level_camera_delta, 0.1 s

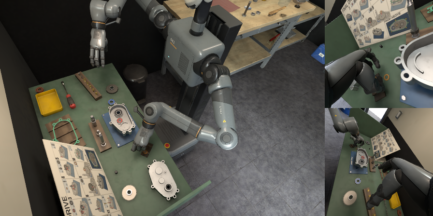R -233 700 783, -1 100 0, -6 0 -100, 96, tips 17 -13 122, 29 106 123, 6 107 125, -18 107 121. L -21 944 414, -2 100 -2, 36 2 93, 14, tips 17 -25 108, 26 -67 109, 6 -44 75, -13 -40 67. Base. Camera 1807, 8 82 57, 99 -10 0

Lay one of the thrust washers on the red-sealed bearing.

Rt500500500i500500500m500500500r500500500 L500507500500500500499t500500500i500499500m500500500r500500500 B500500500
